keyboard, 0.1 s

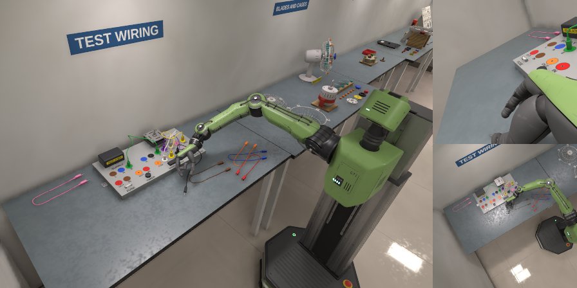R -58 889 936, 20 55 -81, -98 5 -21, 15, tips 15 26 124, 15 67 125, 7 44 75, -10 40 66. Base. Camera 957, 5 61 79, 100 -9 0

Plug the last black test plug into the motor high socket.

> f8 s6 i1 e2 x1
